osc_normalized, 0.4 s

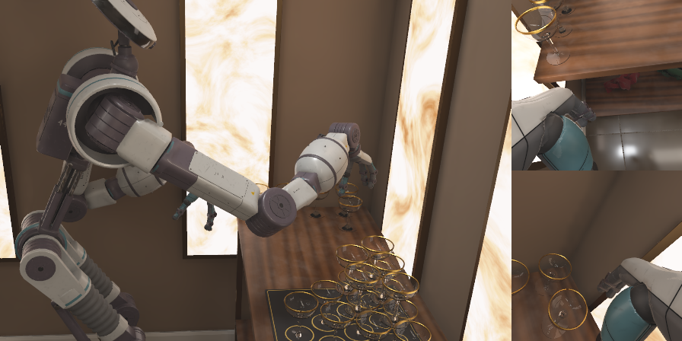R 905 3 913, -1 0 -100, 93 37 -1, 119, tips 21 -12 152, 30 128 154, 6 128 155. L 365 210 747, -42 -26 -87, -89 -8 46, 119, tips 21 14 152, 30 -130 154, 6 -130 154. Base. Camera -86 -1654 1732, 32 87 -38, 94 -33 4

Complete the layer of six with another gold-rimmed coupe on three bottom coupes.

[0.103, 0.275, -0.233, 0.007, 0.003, 0.087, -1.00, 0.000, 0.000, 0.000, 0.000, 0.000, 0.000, 0.000, 0.000, 0.000, 0.000, 0.000, 0.000, 0.000, 0.000, 0.000, -1.00, 0.000, 0.000, 0.000, 0.000, 0.000, 0.000, 0.000, 0.000, 0.000, 0.000, 0.000, 0.000]
